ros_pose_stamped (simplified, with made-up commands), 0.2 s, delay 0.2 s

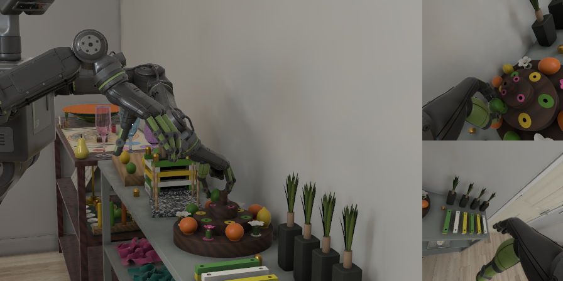R 432 -454 318, 0 0 -100, 98 -22 0, 96, tips 15 -12 123, 21 106 124, 4 106 125, -13 107 122, -28 104 102. L 563 -5 111, 7 13 -99, -99 -12 -8, 26, tips 14 -26 124, 24 -67 125, 6 -67 125, -10 -43 56, -22 -42 50. Base. Camera 584 -1655 580, -2 98 -19, 100 2 1
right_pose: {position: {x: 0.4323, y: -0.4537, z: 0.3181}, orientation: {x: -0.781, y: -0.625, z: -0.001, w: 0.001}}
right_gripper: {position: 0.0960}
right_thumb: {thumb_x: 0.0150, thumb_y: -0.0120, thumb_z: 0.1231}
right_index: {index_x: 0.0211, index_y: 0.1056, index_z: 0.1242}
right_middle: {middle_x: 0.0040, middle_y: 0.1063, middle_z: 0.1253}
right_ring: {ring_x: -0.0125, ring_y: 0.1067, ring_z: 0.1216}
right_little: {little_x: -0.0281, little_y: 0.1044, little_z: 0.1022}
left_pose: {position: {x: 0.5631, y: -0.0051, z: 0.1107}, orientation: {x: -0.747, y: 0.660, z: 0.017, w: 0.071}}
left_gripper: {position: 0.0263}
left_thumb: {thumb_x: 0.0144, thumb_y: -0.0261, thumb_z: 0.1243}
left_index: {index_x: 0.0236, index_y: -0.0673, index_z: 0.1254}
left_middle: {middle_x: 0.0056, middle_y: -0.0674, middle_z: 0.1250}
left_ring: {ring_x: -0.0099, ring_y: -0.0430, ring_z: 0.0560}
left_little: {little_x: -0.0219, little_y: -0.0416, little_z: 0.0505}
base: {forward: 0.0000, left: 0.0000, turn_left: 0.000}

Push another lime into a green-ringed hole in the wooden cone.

right_pose: {position: {x: 0.4327, y: -0.4534, z: 0.3180}, orientation: {x: -0.781, y: -0.625, z: -0.001, w: 0.001}}
left_pose: {position: {x: 0.5629, y: -0.0045, z: 0.0990}, orientation: {x: -0.747, y: 0.660, z: 0.018, w: 0.071}}
left_gripper: {position: 0.0113}
left_thumb: {thumb_x: 0.0162, thumb_y: -0.0510, thumb_z: 0.1164}
left_index: {index_x: 0.0218, index_y: -0.0542, index_z: 0.1214}
left_middle: {middle_x: 0.0055, middle_y: -0.0563, middle_z: 0.1209}
left_ring: {ring_x: -0.0100, ring_y: -0.0432, ring_z: 0.0560}
left_little: {little_x: -0.0215, little_y: -0.0416, little_z: 0.0504}
base: {forward: 0.0000, left: 0.0001, turn_left: 0.000}
